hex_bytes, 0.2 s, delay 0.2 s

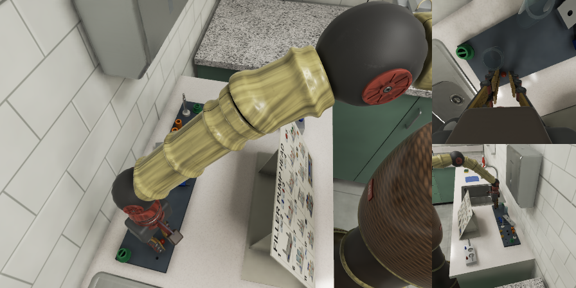R -152 739 235, 0 100 0, 59 0 81, 24. Base. Camera 779, -1 81 59, 100 1 0

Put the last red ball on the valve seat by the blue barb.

800800800800800800ED1800800800
